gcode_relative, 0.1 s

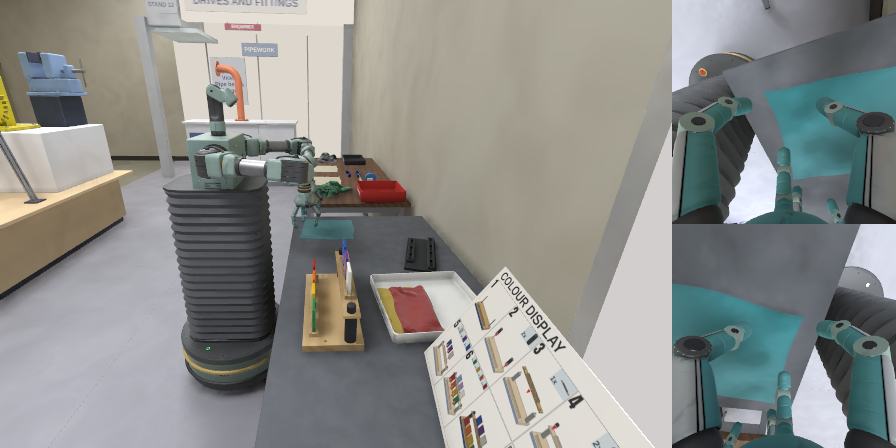R 399 -88 70, 0 0 -100, -95 32 0, 82, tips 0 -49 146, 43 24 147, -42 25 147. L 405 114 69, 1 0 -100, 97 25 1, 82, tips 0 49 147, 42 -24 147, -42 -25 147. Base. Camera 481 -1482 617, 4 93 -37, 100 -4 1

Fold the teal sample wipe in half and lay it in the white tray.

T1 G91 G1 X0.0 Y0.0 Z0.0 A0.0 B0.0 C0.0 S82.4
T2 G91 G1 X0.0 Y0.0 Z0.0 A0.0 B0.0 C0.0 S82.1
